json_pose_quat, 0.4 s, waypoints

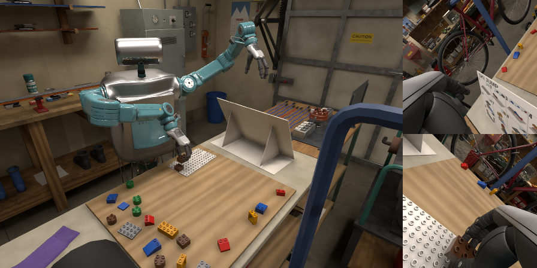R 378 57 81, 0 0 -100, 97 24 0, 25, tips 15 26 124, 24 66 125, 6 67 125. L 347 478 407, 0 0 -100, -100 0 0, 96, tips 15 12 123, 21 -106 124, 4 -106 125. Base. Camera 1198 -352 657, -76 47 -45, 52 85 1
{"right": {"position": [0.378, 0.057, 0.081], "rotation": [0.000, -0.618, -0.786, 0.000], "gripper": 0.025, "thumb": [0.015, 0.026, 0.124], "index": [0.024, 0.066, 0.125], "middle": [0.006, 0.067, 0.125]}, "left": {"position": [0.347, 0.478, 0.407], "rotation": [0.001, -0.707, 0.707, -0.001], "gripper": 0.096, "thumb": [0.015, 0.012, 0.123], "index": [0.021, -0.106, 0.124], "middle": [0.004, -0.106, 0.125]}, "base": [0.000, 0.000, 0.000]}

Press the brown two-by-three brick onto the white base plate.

{"right": {"position": [0.361, 0.084, 0.059], "rotation": [0.001, -0.594, -0.804, -0.001], "gripper": 0.010, "thumb": [0.019, 0.062, 0.109], "index": [0.021, 0.046, 0.118], "middle": [0.005, 0.050, 0.117]}, "left": {"rotation": [0.000, -0.707, 0.707, 0.000]}}
